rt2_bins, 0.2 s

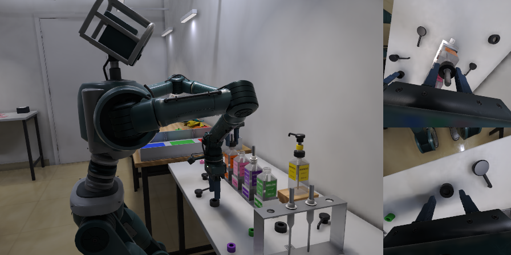R 355 -64 52, 1 0 -100, 6 100 0, 57. L 522 155 176, 1 1 -100, 97 24 1, 37. Base. Camera 20 -1010 524, 25 94 -21, 96 -27 -4

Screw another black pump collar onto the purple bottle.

0 128 127 116 128 128 128 123 128 128 128 128 128 128 255 128 128 128
